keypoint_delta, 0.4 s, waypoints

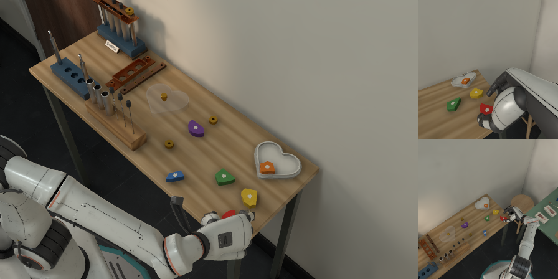R 42 1103 622, 0 73 69, 100 -3 4, 36, tips 21 27 177, 22 107 178, 9 62 105, -14 57 94, -30 55 85. Base. Camera 1968, -1 78 62, 100 1 0

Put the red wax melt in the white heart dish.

R499519497501489510501489509t500500500m500500500l500500500 B500500500
